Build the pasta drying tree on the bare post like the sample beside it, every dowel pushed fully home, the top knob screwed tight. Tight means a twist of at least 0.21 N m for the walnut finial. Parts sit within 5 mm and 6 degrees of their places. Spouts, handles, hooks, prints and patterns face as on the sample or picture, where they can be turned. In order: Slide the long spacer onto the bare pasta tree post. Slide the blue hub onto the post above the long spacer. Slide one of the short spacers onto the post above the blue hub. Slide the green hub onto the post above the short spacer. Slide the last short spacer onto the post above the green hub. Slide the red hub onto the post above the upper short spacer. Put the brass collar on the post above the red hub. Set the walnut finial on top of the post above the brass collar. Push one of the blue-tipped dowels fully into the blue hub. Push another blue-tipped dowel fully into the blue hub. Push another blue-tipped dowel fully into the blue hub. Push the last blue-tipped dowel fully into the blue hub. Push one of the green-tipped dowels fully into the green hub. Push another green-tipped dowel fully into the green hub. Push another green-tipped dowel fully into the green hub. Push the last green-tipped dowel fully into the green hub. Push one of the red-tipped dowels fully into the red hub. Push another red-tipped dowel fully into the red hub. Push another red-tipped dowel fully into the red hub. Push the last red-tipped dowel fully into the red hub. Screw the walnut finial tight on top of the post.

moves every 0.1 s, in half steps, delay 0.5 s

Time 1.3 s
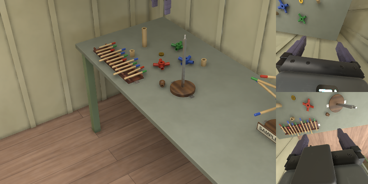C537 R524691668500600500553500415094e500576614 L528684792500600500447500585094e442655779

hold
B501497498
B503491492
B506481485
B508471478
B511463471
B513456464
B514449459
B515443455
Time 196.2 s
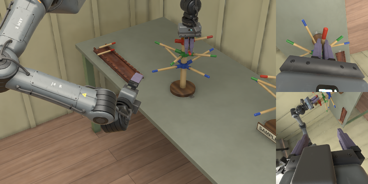C537 R495689509524518595465593491094e411630451 L553719616500600493400500496010e524624683

L495512544
L497512542506498500500
L495512544506498500500
L495512544
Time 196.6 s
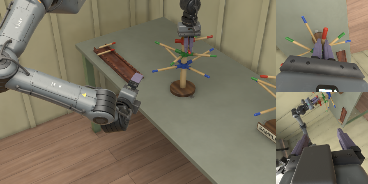C537 R495689508524518595465593491094e411630451 L553719619500600493400500496010e523624686

L495514547507498502500
L495516555
hold
hold
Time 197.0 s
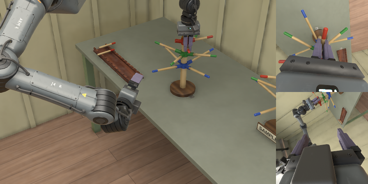C537 R495689508524518595465593491094e411630451 L552721624501600495400500496010e522624689

L497514542508500503500
L497510528506500503500
L498506516503500500500
L500504506
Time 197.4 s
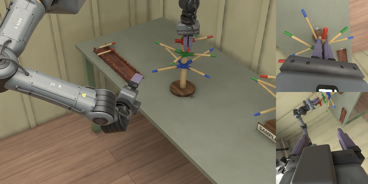C537 R495688507524519595465593491094e410630451 L552720624501600493400500496010e521623690

L500502506500500500500
L500502506
hold
hold
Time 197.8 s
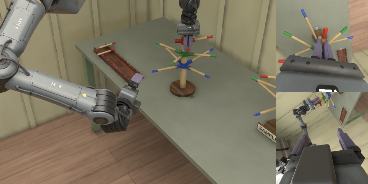C537 R495689509524518595465593491094e411630451 L552720624500600493400500496010e521624689

L500502506500500500517
hold
L501500504
L501498504
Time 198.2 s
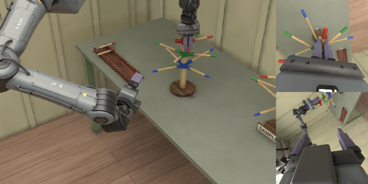C537 R495689509524518595465593491094e411630451 L552720624500600493400500496010e521624689

hold
L500494500
L500482500
L499468501
L491452503497500497500
L479444504493498493500
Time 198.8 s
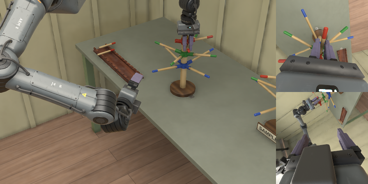C537 R495689509524518595465593491094e411630451 L552720625500600493400500496027e521624690

L467458515494492491500
L456482529496486493500
L441502554500480500500
L430512580507476507500
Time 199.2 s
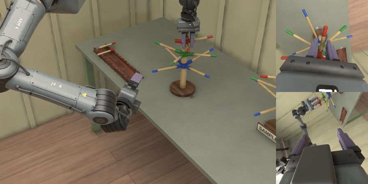C537 R495689509524518595465593491094e411630451 L552715625501600493400501496027e520621692

L425522592511472511500e454494553
L426530594511468514500
L428536592511464511500
L427542591510460510500
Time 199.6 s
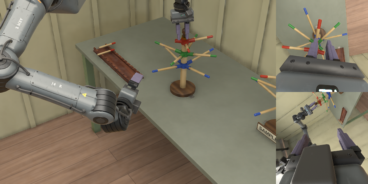C537 R495689509524518595465593491094e411630451 L544708630507599489401506488027e513619704

L429546588508458509500
L429550588508456509500
L429552585508454509500
L431554584507454507500
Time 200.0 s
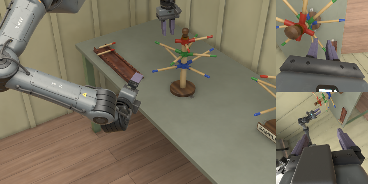C537 R495689509524518595465593491094e411630451 L528713650500600498406499466027e501619716

L432554582507454507500
L429554582507454507500
L431556581507452507500
L431558581506452509500
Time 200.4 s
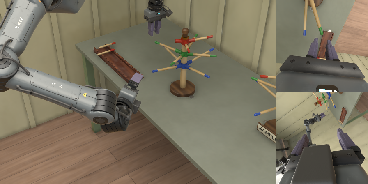C537 R495689509524518595465593491094e411630451 L511723669493600503423497437027e487620726

L432558580504452507500
L431556578504452507500
L431556578503452509500
L432558577500452508500
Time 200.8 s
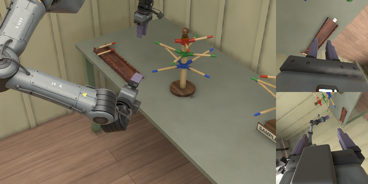C537 R495689509524518595465593491094e411630451 L496736688486599505450497413027e474618732

L432558577501452507500
L432558577501452507500
L432558577500452508500
L434556575498454510500e513542487
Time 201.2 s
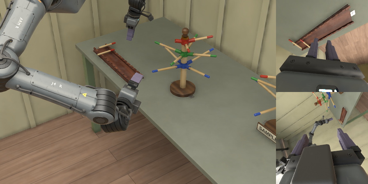C537 R495689509524518595465593491094e411630451 L480749706478597502486498401027e468618734

L440556567498458507500e514552483
L451556553499464504500
L464548529499478504500
L481536510
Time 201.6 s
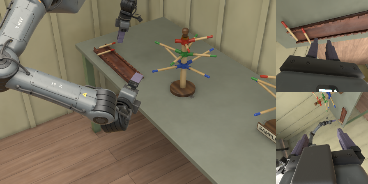C537 R495689509524518595465593491094e411630451 L465762723473596492524499403027e467623733

L497520500
L500506500
hold
hold
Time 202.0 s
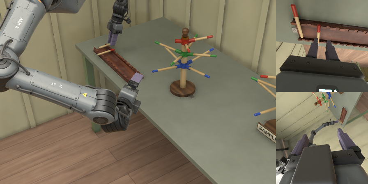C537 R495689509524518595465593491094e411630451 L451776737470594482552500415027e469636729

L497510497
L493522496
L489530494
L489532494
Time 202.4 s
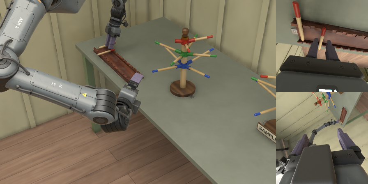C537 R495689509524518595465593491094e411630451 L451778737471594482553500415027e470638728

L492530494
L493524496
L496514499
hold
